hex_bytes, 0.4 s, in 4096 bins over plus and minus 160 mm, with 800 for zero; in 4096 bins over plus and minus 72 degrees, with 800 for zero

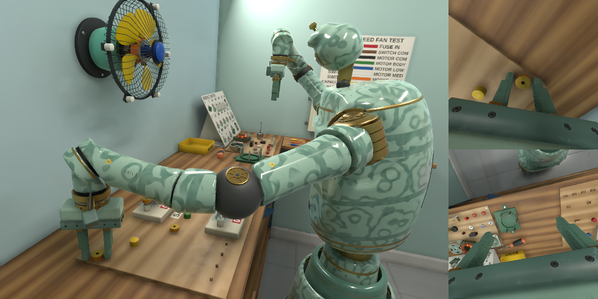R 213 104 1106, 0 100 0, -26 0 -96, 110. L -251 400 490, -1 100 0, -99 -1 -17, 34. Base. Camera 426, 2 30 96, 100 -6 0

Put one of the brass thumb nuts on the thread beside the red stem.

8008008008008008000008017F97DD800800800FF5800800800
